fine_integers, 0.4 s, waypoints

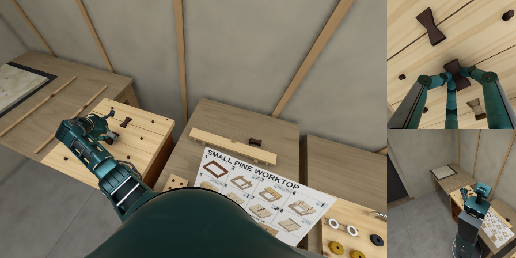R 550 379 116, 21 -9 -97, -97 -10 -20, 11, tips 0 -7 152, 24 14 153, -6 3 151. Base. Camera 102 -3 776, 58 -3 -82, -6 -100 0
55040,37895,11575,-22537,20515,-3318,1087,0,-723,15174,2357,1361,15262,-585,338,15148,0,0,0

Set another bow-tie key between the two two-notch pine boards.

55051,37959,11214,-22896,20732,-3517,0,0,85,14760,1182,633,14792,386,-188,14570,-9,0,-5
